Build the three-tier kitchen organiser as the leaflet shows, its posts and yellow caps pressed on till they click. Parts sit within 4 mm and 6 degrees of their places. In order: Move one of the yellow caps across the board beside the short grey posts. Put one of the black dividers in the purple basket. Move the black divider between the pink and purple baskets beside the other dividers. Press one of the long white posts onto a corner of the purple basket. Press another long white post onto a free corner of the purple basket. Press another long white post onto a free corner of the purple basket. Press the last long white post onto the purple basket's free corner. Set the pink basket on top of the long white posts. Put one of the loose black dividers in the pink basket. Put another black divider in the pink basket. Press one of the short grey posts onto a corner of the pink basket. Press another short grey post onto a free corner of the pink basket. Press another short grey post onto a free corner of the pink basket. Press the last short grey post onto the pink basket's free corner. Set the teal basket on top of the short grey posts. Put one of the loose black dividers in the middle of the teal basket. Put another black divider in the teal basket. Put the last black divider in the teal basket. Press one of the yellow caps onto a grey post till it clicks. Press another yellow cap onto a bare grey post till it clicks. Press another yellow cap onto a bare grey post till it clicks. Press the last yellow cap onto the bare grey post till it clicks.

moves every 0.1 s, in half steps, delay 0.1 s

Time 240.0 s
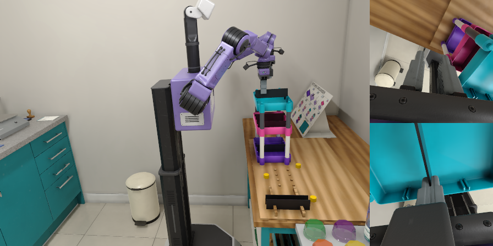C519 R596594606500600499485500401002e551518539 L619583663500600499508499400025e558560712

R500540500
R501528498
hold
hold
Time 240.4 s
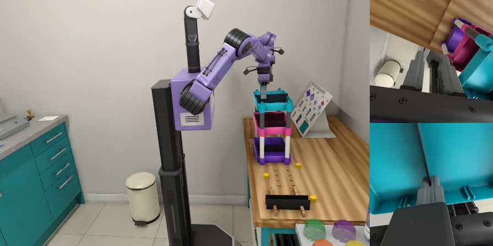C519 R597599606500600499485500401002e552519539 L619584663500600499508499400025e558560712

hold
hold
R500498500500500500516
hold
hold
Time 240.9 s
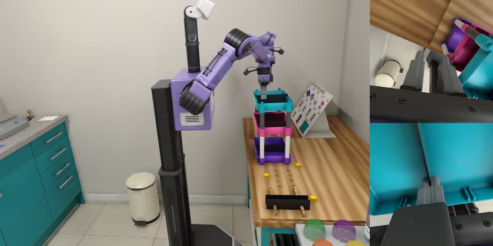C519 R597599606500600500485500401018e552519539 L619584663500600499508499400025e558560712

hold
R498486499
R498462499
R497434485500500500497
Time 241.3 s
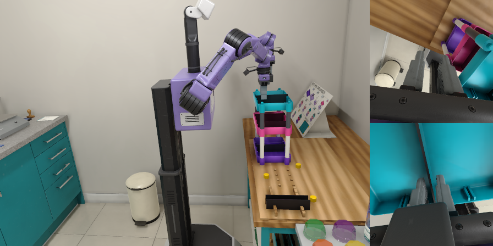C519 R596598606500600499485500401018e552519539 L619584663500600499508499400025e558560712

R493418455
R486430417e468466424
R481460385e466470395
R477492362e467480380
